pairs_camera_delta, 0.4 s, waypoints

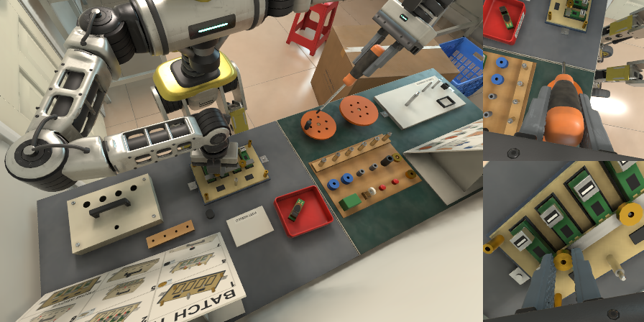R -70 29 669, -5 47 88, 100 4 3, 19. L 285 -221 550, -49 58 65, -40 -81 42, 29. Base. Camera 1451, 5 -48 -88

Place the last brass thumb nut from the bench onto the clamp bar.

R: position x=+0 y=+0 z=+0 rotation rx=-2.1 ry=+21.7 rz=+40.4 grip=+12 | L: position x=+0 y=+0 z=+0 rotation rx=+0.4 ry=-0.4 rz=-0.5 grip=-27 | base forward=+0 left=+0 turn_left=+0.0
